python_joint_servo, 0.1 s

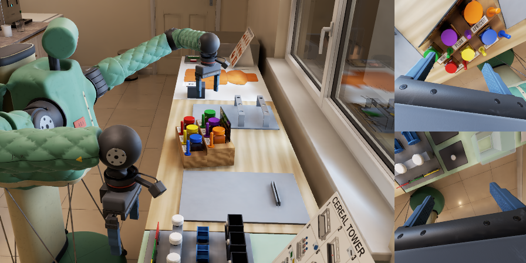R joints 15 109 -7 105 110 -92 12, 564 -686 292, 0 0 -100, 0 -100 0, 110. L joints 114 59 -93 122 110 -99 27, 608 262 292, 0 1 -100, -60 -80 -1, 93. Torso joints 501. Base. Camera 825 -1337 860, -14 89 -43, 99 17 2
right.servo_j([0.253, 1.908, -0.124, 1.837, 1.921, -1.613, 0.212])
right.gripper.move(0.110)
left.servo_j([1.995, 1.035, -1.620, 2.129, 1.911, -1.723, 0.468])
left.gripper.move(0.093)
torso.move(0.501)
base.move(0.000, 0.000, 0.000)

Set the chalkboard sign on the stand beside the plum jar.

left.servo_j([2.041, 1.044, -1.635, 2.186, 1.958, -1.708, 0.880])
left.gripper.move(0.110)
